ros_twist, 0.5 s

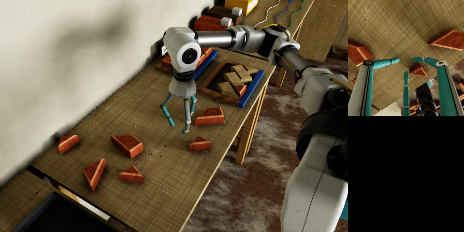R 496 -141 82, -1 3 -100, -91 -41 -1, 46, tips 0 -29 200, 26 15 200, -25 15 199. Base. Camera 110 427 774, 43 -59 -69, -81 -59 0

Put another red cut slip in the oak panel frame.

twist: {linear: {x: 0.033, y: 0.227, z: 0.000}, angular: {x: -0.04, y: 0.01, z: -0.45}}
gripper: {position: 0.046}
thumb: {thumb_x: 0.000, thumb_y: 0.000, thumb_z: 0.000}
index: {index_x: 0.000, index_y: 0.000, index_z: 0.000}
middle: {middle_x: 0.000, middle_y: 0.000, middle_z: 0.000}
cmd_vel: {linear: {x: 0.000, y: 0.000}, angular: {z: 0.000}}
